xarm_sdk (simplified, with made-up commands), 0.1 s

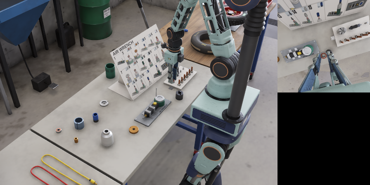R 337 -99 961, 0 -1 -100, -5 -100 1, 26. Base. Camera -330 1188 2029, 44 -64 -63, -83 -56 -1
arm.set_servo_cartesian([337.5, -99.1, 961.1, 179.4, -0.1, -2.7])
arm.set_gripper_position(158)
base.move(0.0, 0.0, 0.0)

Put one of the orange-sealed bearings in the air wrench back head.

arm.set_servo_cartesian([350.5, -49.4, 972.4, 179.9, -0.1, -2.6])
arm.set_gripper_position(7)
